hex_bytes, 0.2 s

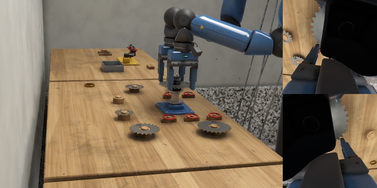R 121 329 1379, 0 100 2, -98 0 -21, 68. L 146 327 1260, 0 100 -2, 98 0 22, 68. Base. Camera 430, 1 27 96, 100 -3 0

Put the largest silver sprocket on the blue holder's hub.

8007F68418008008004988017FF839800800800498800800800
